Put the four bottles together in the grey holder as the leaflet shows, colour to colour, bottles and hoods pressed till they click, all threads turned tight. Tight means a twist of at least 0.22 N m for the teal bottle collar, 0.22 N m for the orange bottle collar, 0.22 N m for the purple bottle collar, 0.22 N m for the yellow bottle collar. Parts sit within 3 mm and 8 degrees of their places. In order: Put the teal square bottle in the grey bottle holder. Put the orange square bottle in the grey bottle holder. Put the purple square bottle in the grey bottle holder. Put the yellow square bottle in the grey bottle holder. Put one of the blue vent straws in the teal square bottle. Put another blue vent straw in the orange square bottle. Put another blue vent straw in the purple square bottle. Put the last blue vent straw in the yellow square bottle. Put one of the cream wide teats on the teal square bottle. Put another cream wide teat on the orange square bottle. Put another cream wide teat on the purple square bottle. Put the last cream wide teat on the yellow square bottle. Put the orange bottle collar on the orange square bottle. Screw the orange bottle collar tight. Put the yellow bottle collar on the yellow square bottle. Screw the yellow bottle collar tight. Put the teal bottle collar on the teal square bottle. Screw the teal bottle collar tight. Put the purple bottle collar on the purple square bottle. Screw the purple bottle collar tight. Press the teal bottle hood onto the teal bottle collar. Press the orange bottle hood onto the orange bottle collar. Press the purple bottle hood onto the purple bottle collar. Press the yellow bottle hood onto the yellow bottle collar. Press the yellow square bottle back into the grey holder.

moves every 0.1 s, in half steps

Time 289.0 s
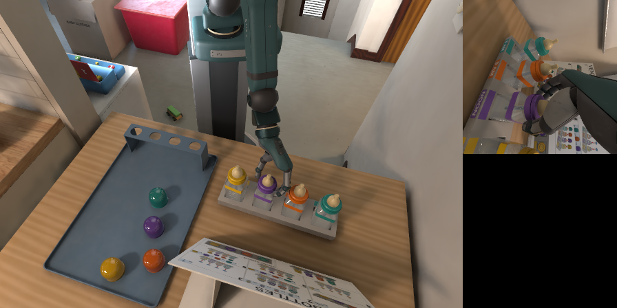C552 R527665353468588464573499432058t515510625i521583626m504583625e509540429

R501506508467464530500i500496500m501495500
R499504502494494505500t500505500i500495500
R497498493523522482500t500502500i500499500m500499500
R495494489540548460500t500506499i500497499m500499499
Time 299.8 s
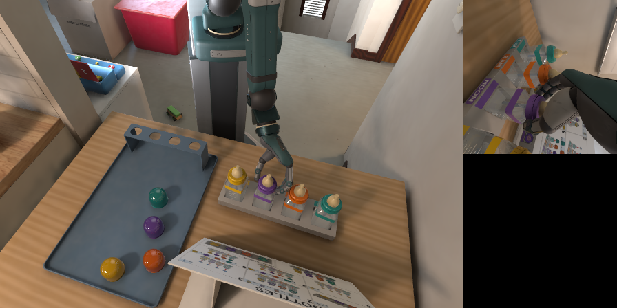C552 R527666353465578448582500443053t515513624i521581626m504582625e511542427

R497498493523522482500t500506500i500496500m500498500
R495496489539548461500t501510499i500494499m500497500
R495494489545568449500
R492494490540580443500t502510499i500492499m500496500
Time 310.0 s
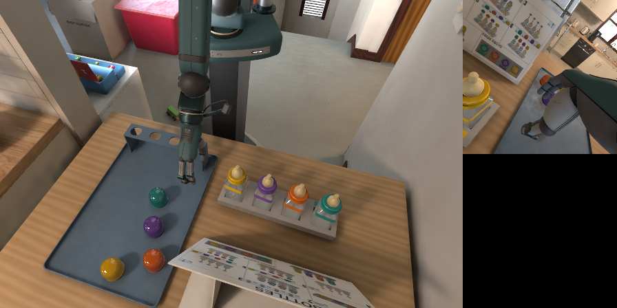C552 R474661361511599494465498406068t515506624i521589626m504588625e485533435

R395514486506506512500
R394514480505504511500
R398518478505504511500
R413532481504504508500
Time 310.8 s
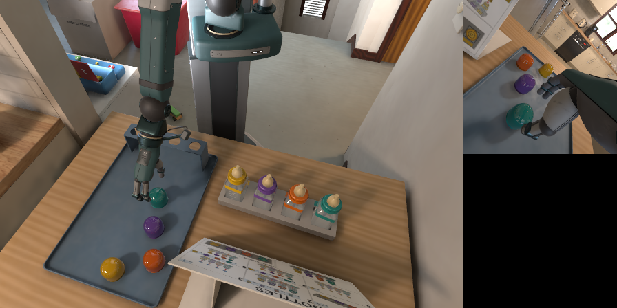C552 R445674354500600500462500407068t515506624i521589626m504588625e469546426

hold
hold
R499500502
R500504500500500500500
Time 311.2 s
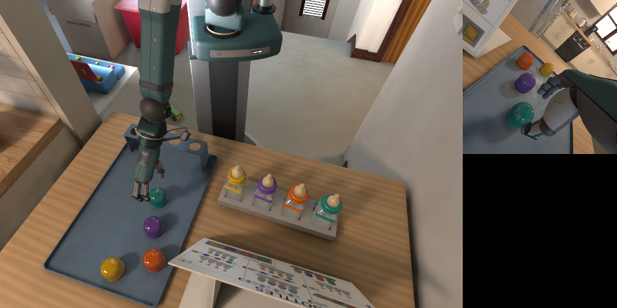C552 R444675354500600500462500407068t515506624i521589626m504588625e469547425

R500520500
R500538500
R498552499
R498558499t500506500i500496500m500495500
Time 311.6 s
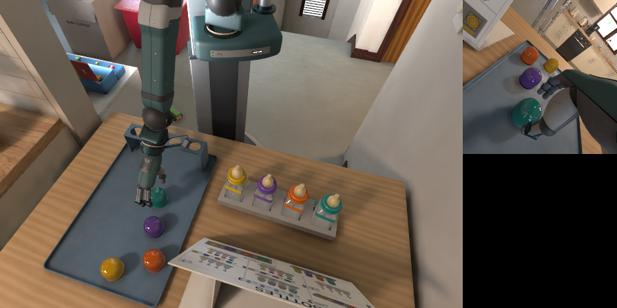C552 R444684354500600500462500407067t515506624i521588626m504588625e467552422

R499552502
R500536503t500506500i500496500m500495500
R502518501t500505500i500496500m500495500
R500506500t500504500i500496500m500495500
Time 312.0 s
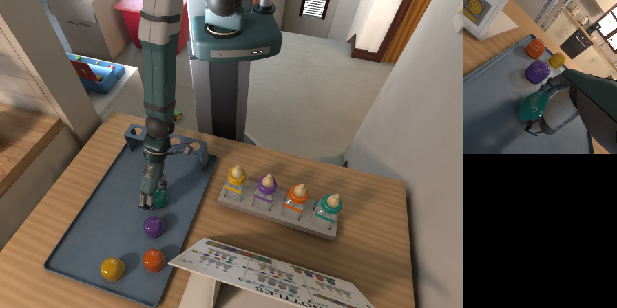C552 R444691354500600500462500407054t515513624i521583626m504581625e466559418

Rt500504500i500495500m500495500
Rt500499500i500495500m501500500
Rt500503500i500499500m500499500
Rt501508500i500497500m500498500
Rt501514498i500494499m500496499
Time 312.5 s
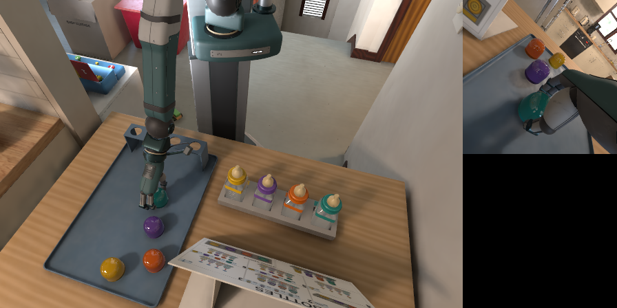C552 R444691354500600500462500407051t515514624i521581626m504580625e466559418

Ri500493499
R501496498t501513498i500491499m500494499
R508476496500498500500
R519454494500496500500t500512499i500491499m500494499
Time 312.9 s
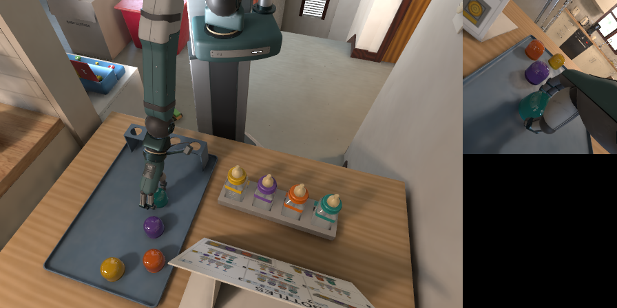C552 R445689354500600500463500407048t516516624i521579625m504578625e467557419

R541444487500490500500
R565446477500486500500
R582454470500482500500
R590462465500480500500
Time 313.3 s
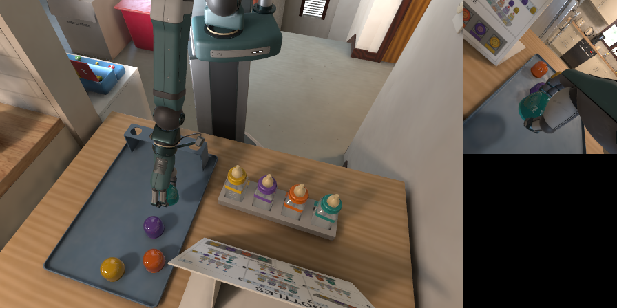C552 R458677350500600500472500404047t515516624i521579625m504578625e475549422

R596464464501480498500
R596466464501482498500
R597466465500482500500
R599466467500480500500
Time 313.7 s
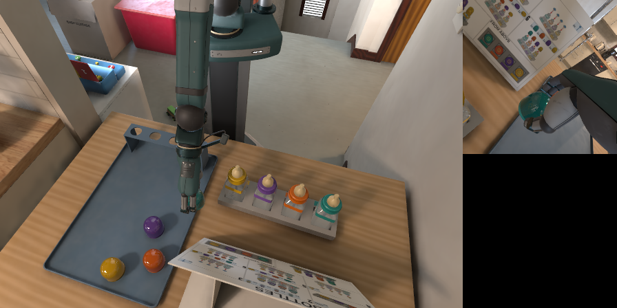C552 R478670342500600500487500401047t515516624i521579625m504578625e485546422

R600466472500480500500
R600464475500482500500
R600464479498482499500
R600464482498482499500
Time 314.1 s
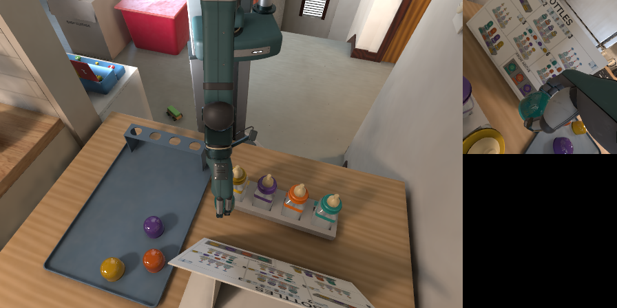C552 R499662336499600500502500400047t515516624i521579625m504578625e494543424

R601464485501482498500
R601464488501482498500
R602464493500482500500
R602464498500482500500
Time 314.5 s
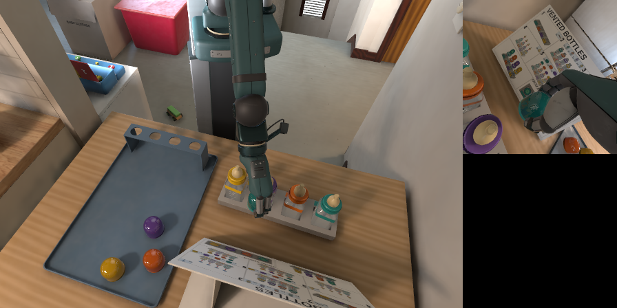C552 R520654334499600500515500401047t515516624i521579625m504578625e503542426

R602464501500484500500
R603462503500484500500
R602462508500482500500
R600464511500484500500
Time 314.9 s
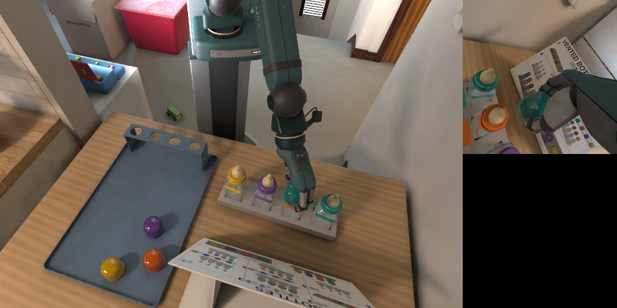C552 R542646334499600500529501404047t515516624i521579625m504578625e511540429

R601466512500484497500
R600472511498484499500
R586490509500486500500
R568510508500490500500
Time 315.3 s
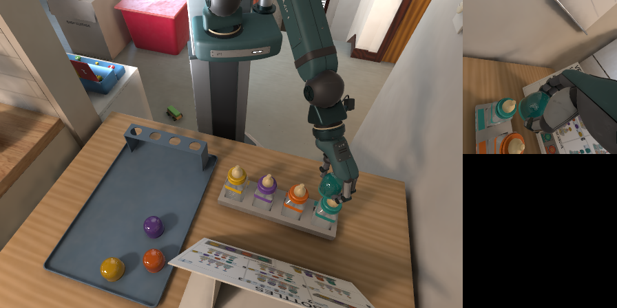C552 R563640336499600500540500408047t515516624i521579625m504578625e518541430

R543526505500494500500
R522532503
R509522501
R502508501498500499500
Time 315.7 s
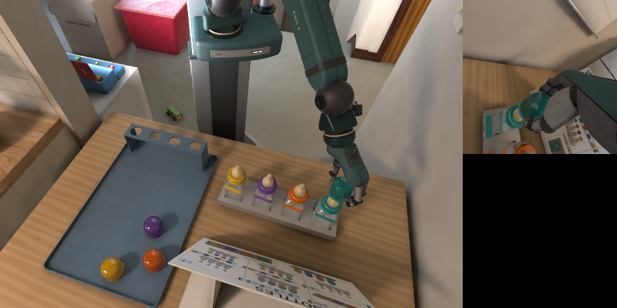C552 R569646337500600501543501410047t515516624i521579625m504578625e521545428

hold
R499498502500500500500
R500500500
R500504500
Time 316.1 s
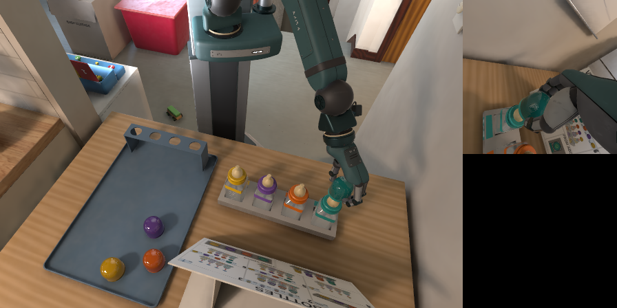C552 R569646337500600500543500410047t515516624i521579625m504578625e521545428

R500518500
R500534503
R502548501
R500552500
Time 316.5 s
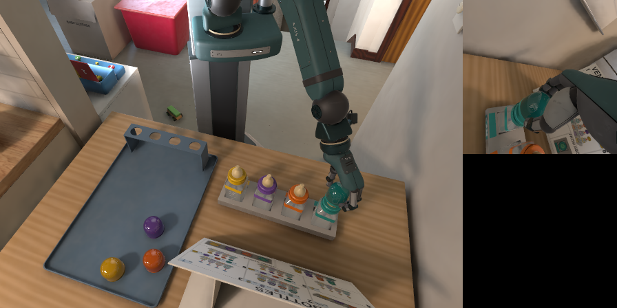C552 R569654337500600500543500410048t515516624i521579625m504578625e523548426

R498542499
R499530502
R499516502
hold
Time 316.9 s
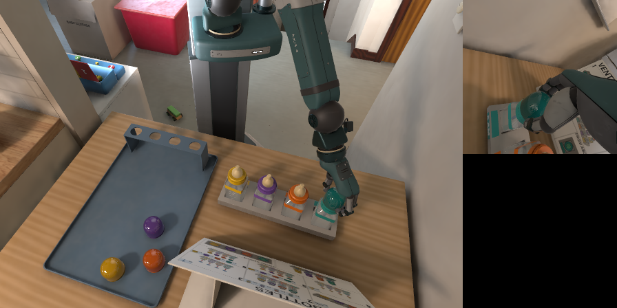C552 R569660337500600500543500410049t515515625i521580625m504579625e524552424

hold
R500510500t500518497i499489499m501494499
R500520500t502530493i499481497m501489498
R500524503t503539488i499475495m501486497
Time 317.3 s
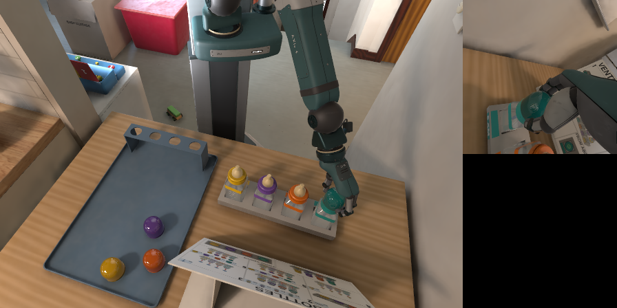C552 R569660337500600500543499410048t514516624i521579625m504578625e524552423

R499528502t504539488
Rt505540487i500474494m500485496
hold
R502518501i499474494
R500510503
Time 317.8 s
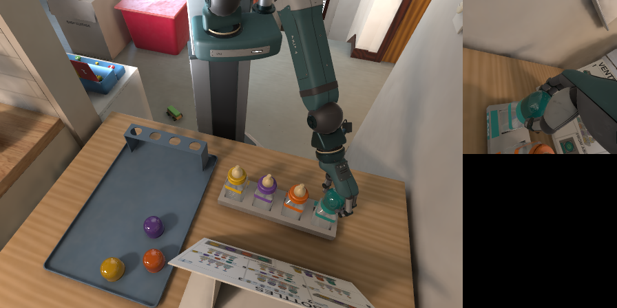C552 R569661337500600499543499410048t514516624i522579625m504578625e524552423

R500510503502498501500
hold
hold
R499508502
R500504500
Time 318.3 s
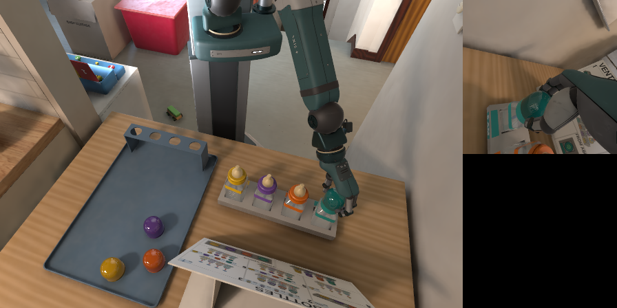C552 R569660337500600500543500410048t514516624i521579625m504578625e524552423

R500500500
R499496502
hold
hold
Rt502521496i500486498m500492499
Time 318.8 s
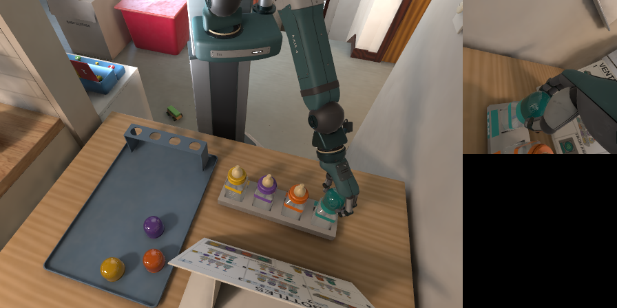C552 R569660337499600500543500410049t514516624i521580625m504579625e524552424

Rt500499500i500499500m500499500
Rt500498500i500502500m500502500
Rt500496500i500504500m500504500
Rt500492500i500506500m500507500
R500498500t501494500i500506500
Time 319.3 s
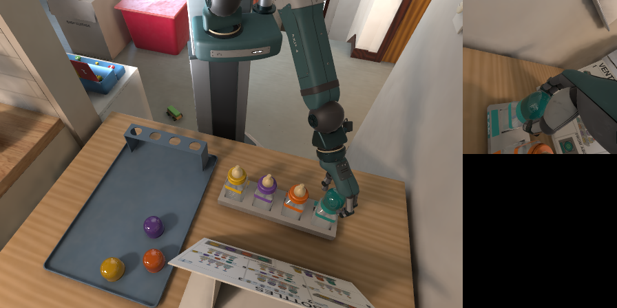C552 R569660337499600500543500410061t514509624i521586625m504585625e524552424

Rt501497500i500501500m500501500
Rt501501500i500497500
R500484500500500500500t500497500i500501500m501502500
R500456500
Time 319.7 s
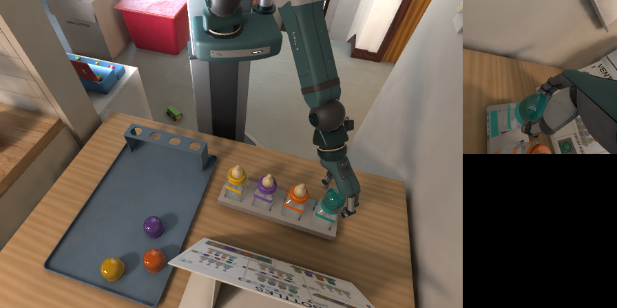C552 R569657337500600500543500410064t515507624i521586625m504586625e523551424

R492438501500502500500
R479436505500504500500m500501500
R455450508500506500500
R428470513500510500500
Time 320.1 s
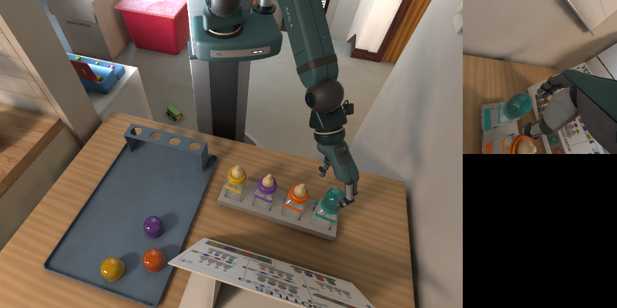C552 R561645339500600500540500408068t515505624i521588625m504588625e519543429

R409490519502514501500
R396504520502516501500
R391512517500518500500
R389514515500520500500
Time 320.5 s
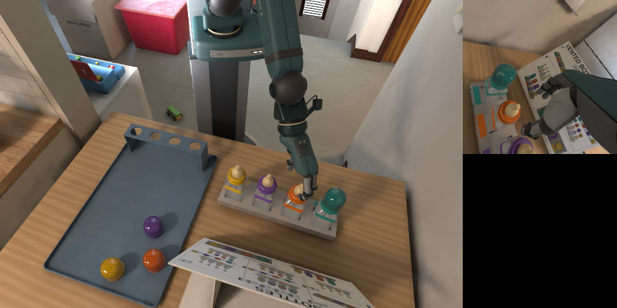C552 R539646343500600500527500404068t515505624i521588625m504588625e510536433

R387516511502520501500
R387514501502520501500
R385516493502520501500
R385516486500522500500
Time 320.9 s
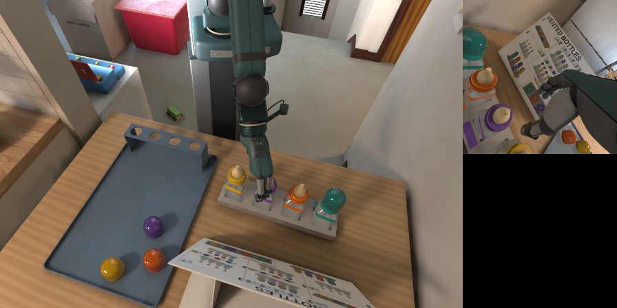C552 R515649343500600500512500401068t515505624i521588625m504588625e501534433

R387514480500522500500
R389514471500520500500
R391514463499520502500
R394514456499518502500
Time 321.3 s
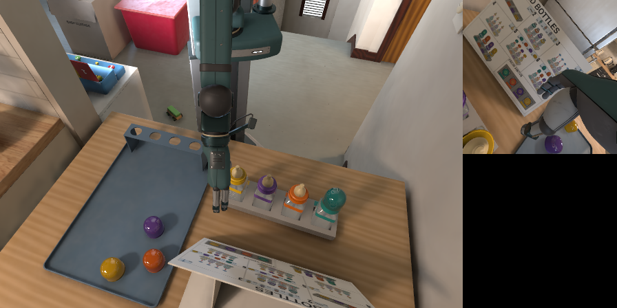C552 R492653336500600500496500400068t515505624i521588625m504588625e493538429

R397514448499516502500
R401514443500516500500
R404514438500516500500
R408514436499514502500
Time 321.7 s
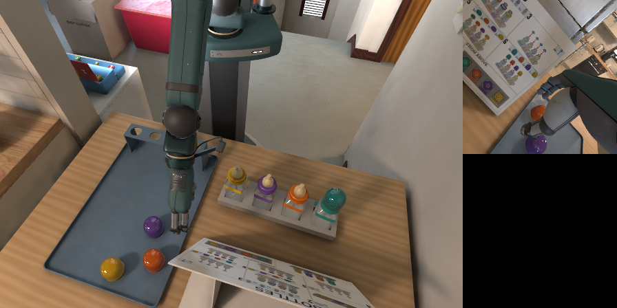C552 R471656323500600501484501401068t515505624i521588625m504588625e484547421

R408520436499512502500
R413528437499512502500
R422544443497510500500
R436564453497508500500
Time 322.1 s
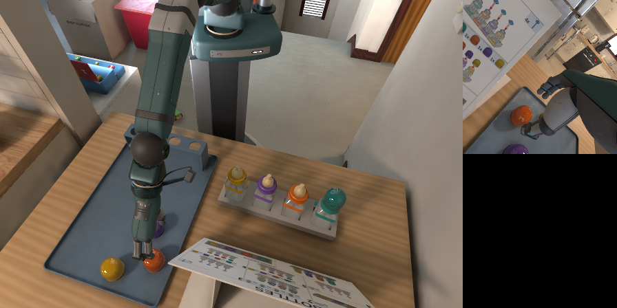C552 R453664310500600501475501403068t515505624i521588625m504588625e476563413

R456568469497506500500
R477560484
R492538494
R498516499
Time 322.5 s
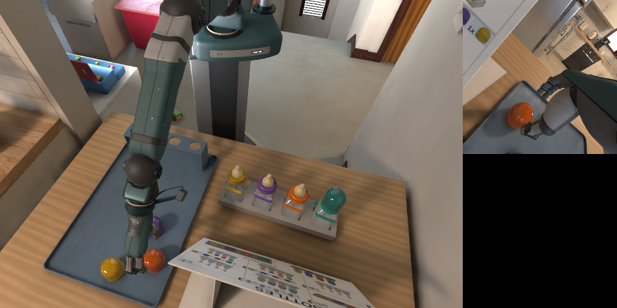C552 R449675307500600500474500404068t515505624i521588625m504588625e472576408

hold
hold
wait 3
R503500500
hold
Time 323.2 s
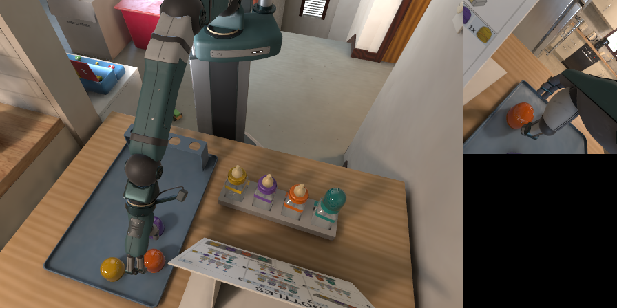C552 R449675307500600500474500404068t515505624i521588625m504588625e473576408

hold
hold
R498520499
R497540500
R497554500
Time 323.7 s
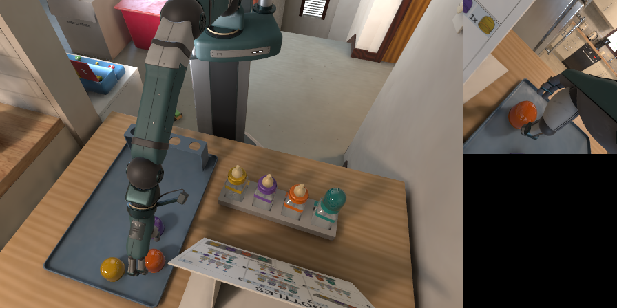C552 R449679307500600500474500404068t515505624i521588625m504588625e472579407

R500558500t500505500i500495500m500495500
R500552500
R500538500t500505500i500495500m500495500
R500520500t500505500i500495500m500495500
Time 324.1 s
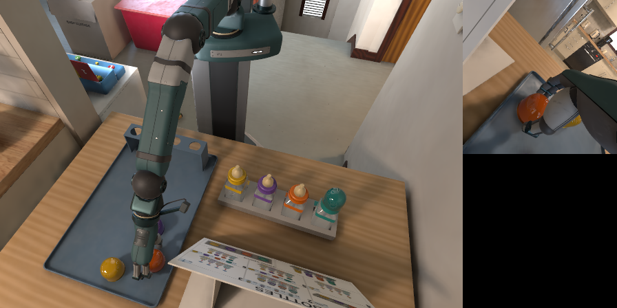C552 R449690307500600500474500404059t515510624i521583625m504583625e472587405

Rt500504500i500495500m500495500
Rt500504500i500495500m500495500
Rt500499500i500499500m500495500
Rm500499500
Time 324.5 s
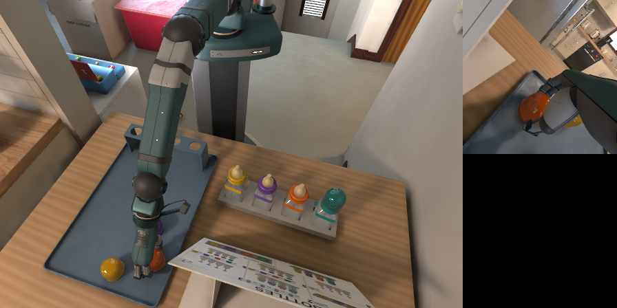C552 R449691306500600500474500404053t515511624i521579625m504578626e472588405

Rt500506500i500497500
Rt501512499i500493499m500498499
Rt501515499i500491499m500496499
R499496502
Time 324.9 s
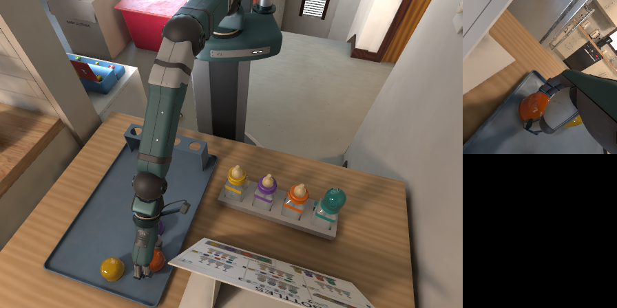C552 R449691307500600500474500404049t515514625i522578625m504578625e472588405

R500472500t501514498i499490499m500494499
R500442500
R502414501
R505400503
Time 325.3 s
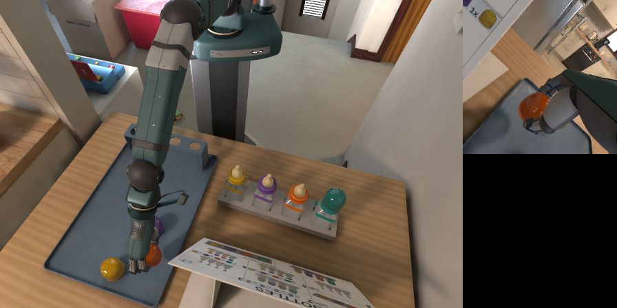C552 R449676307500600499474499404047t515515624i521577625m504576625e472579407

R519398511502498501500
R536406522503494500500
R554418535500492500500
R570434546500492500500
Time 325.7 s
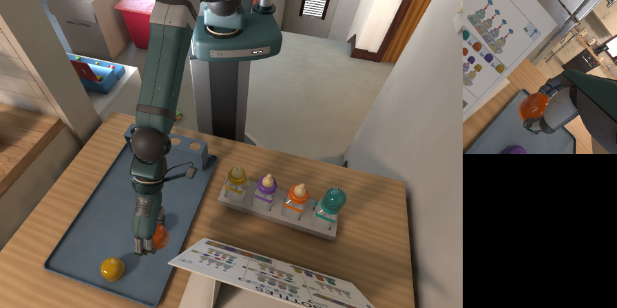C552 R458657313500600499478499402047t515515624i521577625m504576625e477560414

R581452552503490500500
R587468553503488500500
R594476554503486500500
R597480553501484498500
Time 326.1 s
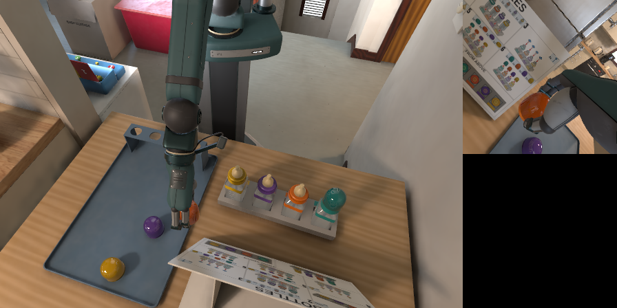C552 R477650325500600500488500401047t515515624i521577625m504576625e485545423

R599482550500484500500
R603482545501482498500t499512499
R603482541503482500500
R606480537503482500500
